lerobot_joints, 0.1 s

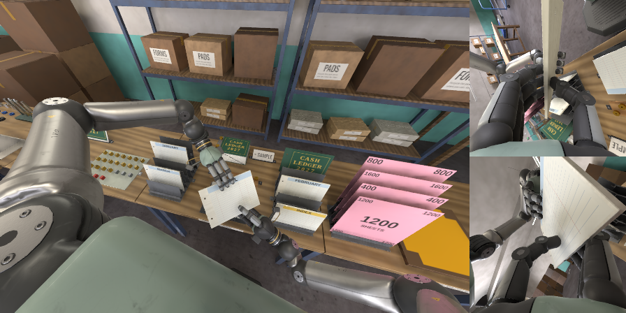R joints 43 23 -121 85 62 36 -142, 357 116 258, 13 89 43, 42 34 -84, 0, tips 0 11 133, 23 28 148, 0 28 148, -23 28 148. L joints 87 65 -101 106 -61 48 11, 396 193 320, -38 -72 -58, 40 44 -80, 1, tips 0 11 144, 23 -8 146, 0 -8 146, -23 -7 146. Torso joints 935. Base. Camera 127 34 819, 60 27 -75, 41 -91 0
{"right_j1.pos": 42.8, "right_j2.pos": 23.4, "right_j3.pos": -121.5, "right_j4.pos": 85.2, "right_j5.pos": 62.4, "right_j6.pos": 36.4, "right_j7.pos": -141.8, "right_grip.pos": 0, "right_thumb_x.pos": 0.0, "right_thumb_y.pos": 11.4, "right_thumb_z.pos": 132.6, "right_index_x.pos": 23.0, "right_index_y.pos": 28.2, "right_index_z.pos": 147.5, "right_middle_x.pos": 0.0, "right_middle_y.pos": 28.3, "right_middle_z.pos": 147.5, "right_ring_x.pos": -23.0, "right_ring_y.pos": 28.4, "right_ring_z.pos": 147.7, "left_j1.pos": 87.3, "left_j2.pos": 65.0, "left_j3.pos": -101.0, "left_j4.pos": 106.3, "left_j5.pos": -61.4, "left_j6.pos": 47.6, "left_j7.pos": 10.9, "left_grip.pos": 0, "left_thumb_x.pos": 0.0, "left_thumb_y.pos": 10.7, "left_thumb_z.pos": 143.5, "left_index_x.pos": 23.0, "left_index_y.pos": -8.4, "left_index_z.pos": 146.0, "left_middle_x.pos": 0.0, "left_middle_y.pos": -7.6, "left_middle_z.pos": 146.3, "left_ring_x.pos": -23.0, "left_ring_y.pos": -7.2, "left_ring_z.pos": 145.7, "t1.pos": 934.6, "forward.pos": 0.0, "left.pos": 0.0, "turn_left.pos": 0.0}

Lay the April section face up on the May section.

{"right_j1.pos": 42.4, "right_j2.pos": 23.5, "right_j3.pos": -121.5, "right_j4.pos": 84.9, "right_j5.pos": 62.7, "right_j6.pos": 36.9, "right_j7.pos": -141.6, "right_grip.pos": 0, "right_thumb_x.pos": 0.0, "right_thumb_y.pos": 16.5, "right_thumb_z.pos": 127.4, "right_index_x.pos": 23.0, "right_index_y.pos": 14.3, "right_index_z.pos": 143.6, "right_middle_x.pos": 0.0, "right_middle_y.pos": 14.4, "right_middle_z.pos": 143.5, "right_ring_x.pos": -23.0, "right_ring_y.pos": 14.6, "right_ring_z.pos": 144.6, "left_j1.pos": 86.6, "left_j2.pos": 64.9, "left_j3.pos": -101.0, "left_j4.pos": 106.6, "left_j5.pos": -60.7, "left_j6.pos": 47.2, "left_j7.pos": 11.1, "left_grip.pos": 1, "left_thumb_x.pos": 0.0, "left_thumb_y.pos": 11.7, "left_thumb_z.pos": 143.5, "left_index_x.pos": 23.0, "left_index_y.pos": -9.0, "left_index_z.pos": 145.9, "left_middle_x.pos": 0.0, "left_middle_y.pos": -8.3, "left_middle_z.pos": 146.2, "left_ring_x.pos": -23.0, "left_ring_y.pos": -7.9, "left_ring_z.pos": 145.6, "t1.pos": 934.7, "forward.pos": -0.1, "left.pos": 0.0, "turn_left.pos": 0.0}
